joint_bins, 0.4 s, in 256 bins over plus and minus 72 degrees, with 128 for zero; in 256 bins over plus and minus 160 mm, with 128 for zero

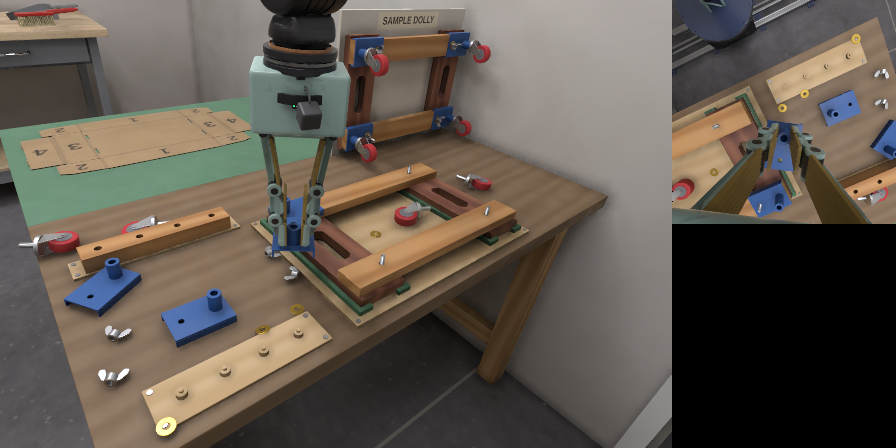R joints -8 44 103 1 33 40, 803 118 940, 1 1 -100, 54 84 1, 21. Torso joints 180. Base. Camera 357 417 1297, 64 -55 -54, -62 -78 7

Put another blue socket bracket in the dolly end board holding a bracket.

133 125 137 127 122 174 15 128 128 128 128
